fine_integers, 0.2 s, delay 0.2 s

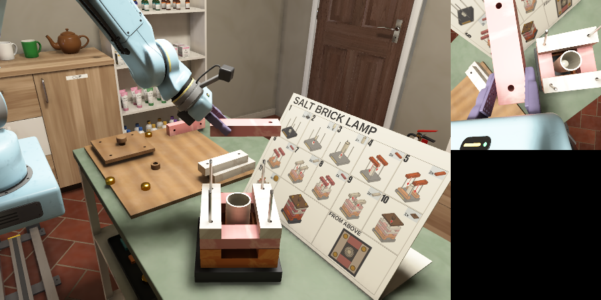R 496 -293 251, 60 -39 -70, -53 -85 1, 40. Base. Camera 119 -842 544, 51 73 -46, 83 -56 2
49581,-29302,25079,25995,-7423,10966,3975,0,0,0

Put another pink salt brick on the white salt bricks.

49233,-30876,24659,25859,-7643,10929,2995,-1,-15,0
